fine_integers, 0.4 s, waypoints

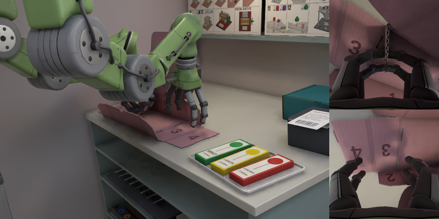R 473 63 932, 0 17 -99, -4 99 17, 97, tips 18 -57 147, 18 56 146, -18 56 147, -18 -56 147. L 448 313 893, 6 2 -100, 50 -87 1, 0, tips 19 9 128, 18 -5 128, -18 -4 129, -18 6 130. Base. Camera -110 -805 1273, 49 82 -29, 84 -53 -12
47301,6340,93189,-552,31279,2642,9653,1820,-5671,14684,1842,5582,14650,-1842,5624,14665,-1842,-5639,14702,44822,31256,89312,-30323,-8041,-969,0,1855,949,12787,1842,-523,12827,-1842,-383,12942,-1842,636,12969,0,0,0

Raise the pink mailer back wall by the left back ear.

47657,1567,93323,-522,31142,4617,6740,1821,-4607,14668,1842,3529,13497,-1842,3618,13669,-1842,-3826,13915,44211,30956,86332,-30416,-7815,-2701,0,1844,-342,12144,1842,1492,11706,-1842,1279,11620,-1842,-1119,11649,-42,-19,-1
